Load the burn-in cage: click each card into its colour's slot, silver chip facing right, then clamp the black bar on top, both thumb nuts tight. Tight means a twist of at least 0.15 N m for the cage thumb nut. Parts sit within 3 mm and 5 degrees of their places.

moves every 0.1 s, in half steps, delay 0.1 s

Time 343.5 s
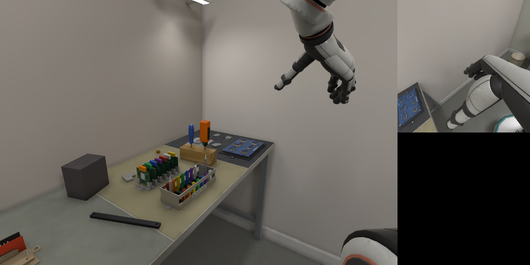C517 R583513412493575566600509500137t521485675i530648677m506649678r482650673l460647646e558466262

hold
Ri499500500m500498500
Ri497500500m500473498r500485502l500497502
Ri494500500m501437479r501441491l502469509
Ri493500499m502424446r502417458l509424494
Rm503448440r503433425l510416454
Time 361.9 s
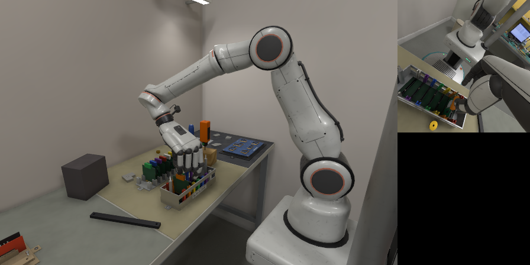C517 R489590425498600503582503443029t521531678i521601678m509562605r486557594l470555584e548488396

R492436506502472501500t500500499
R487452510508446506500t500503499
R480480515514424509500
R473494520518412510500
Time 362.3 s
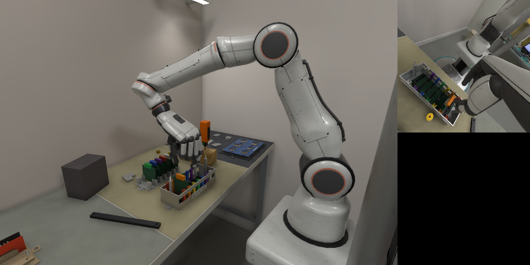C517 R486581427493600506597509478028t521532677i521601678m509562605r486557594l470555584e551486392

R474494522518410510500
R470496524519412505500
R466498526519412502500
R463500526518410500500
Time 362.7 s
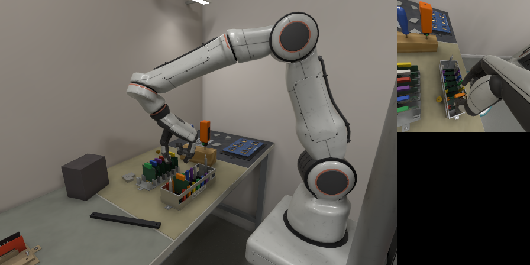C517 R478580433483598510589511544028t521532677i521601678m509562605r486557594l470555584e558483385

R462500531519410495500
R459502531518410494500
R459502531516412493500
R459502531514408493500
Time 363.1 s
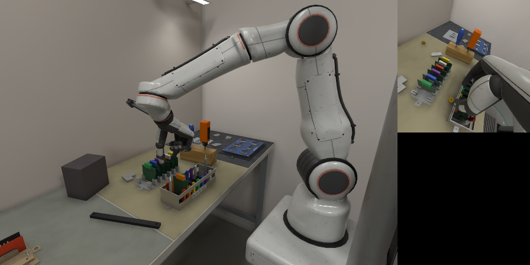C517 R469581439482598509541499591028t521532677i521601678m509562605r486557594l470555584e565480383

R460504529509410492500
R462504528508410491500
R463502526506414489500
R471502523503428490500
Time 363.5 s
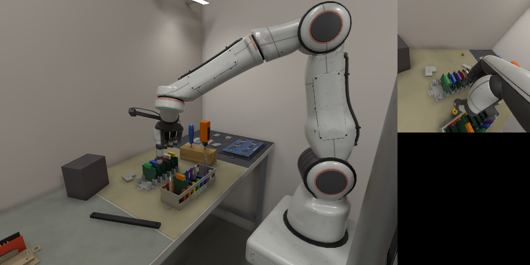C517 R460583445487599503475494597028t521532677i521601678m509562605r486557594l470555584e571479384

R476500519501442493500
R477500515501448493500
R477500515502450494500
R478502518501456496500
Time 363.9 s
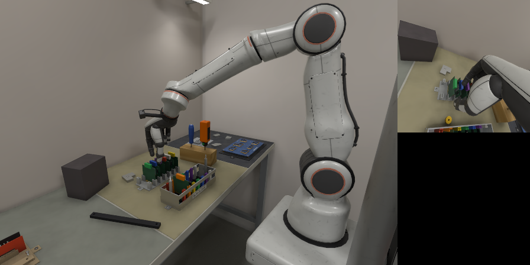C517 R455584448495600500438497578028t521532677i521601678m509562605r486557594l470555584e569480386

R478502518501460496500
R475502518501462496500
R472506521500472497500
R471510523500486500500
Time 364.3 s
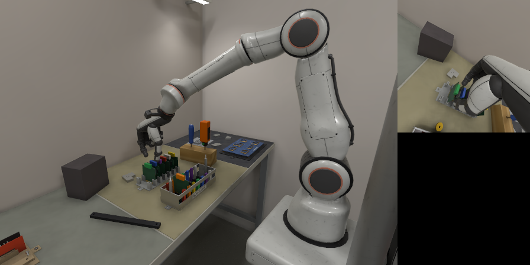C517 R450585453500600500419500559028t521532677i521601678m509562605r486557594l470555584e563481391

R479510516
hold
hold
R503496500
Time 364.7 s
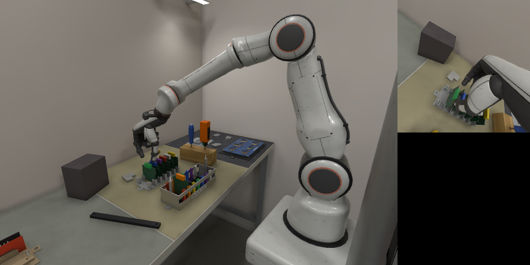C517 R447587455500600500418500558028t521533677i521601678m509562605r486557594l470555584e560483393

hold
hold
R503510500
R503522500
R503526500
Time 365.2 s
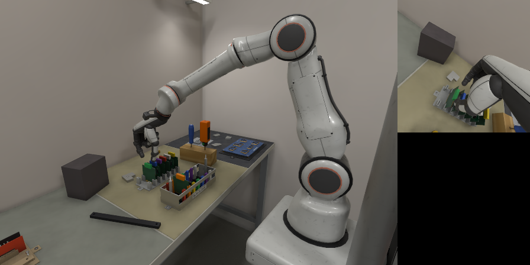C517 R446588455500600500418500558028t521533677i521601678m509562605r486557594l470555584e559483394

R503522500t500503500
R503520500t500506500i500493501
R503516500i500490501
R503508500t500505500i500495500
